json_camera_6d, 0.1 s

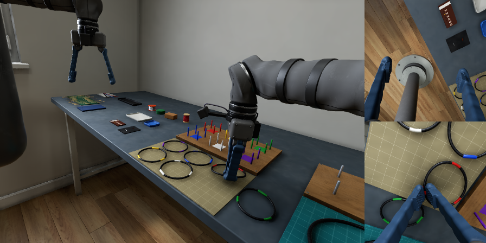R 128 140 486, -8 95 31, 17 -30 94, 3. L -328 -152 670, -7 95 32, 99 2 17, 124. Camera 301, 8 -95 -31
{"right": {"position": [0.128, 0.140, 0.486], "rotation": [-0.983, -0.125, 0.137, 0.168, -0.298, 0.940], "gripper": 0.003}, "left": {"position": [-0.328, -0.152, 0.670], "rotation": [-0.155, -0.324, 0.933, 0.985, 0.018, 0.170], "gripper": 0.124}}

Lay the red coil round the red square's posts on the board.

{"right": {"position": [0.134, 0.079, 0.488], "rotation": [-0.981, -0.127, 0.144, 0.177, -0.297, 0.939], "gripper": 0.000}, "left": {"position": [-0.329, -0.152, 0.670], "rotation": [-0.155, -0.324, 0.933, 0.985, 0.018, 0.170], "gripper": 0.124}}
